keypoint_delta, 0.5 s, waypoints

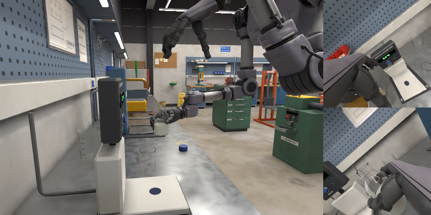R -11 211 858, -35 24 -91, -94 -1 35, 49, tips 15 11 124, 23 74 125, 5 77 125, -14 81 121, -36 83 109. L 72 -55 546, 0 100 0, 98 0 18, 96, tips 15 12 123, 26 -105 124, 5 -106 125, -16 -106 122, -40 -102 103. Base. Camera 414, 0 17 99, 100 0 0

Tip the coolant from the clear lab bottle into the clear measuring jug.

R500499501486501504514502494t504538491i498478494m500487496r501493499l498498500 L500500500 B509449536
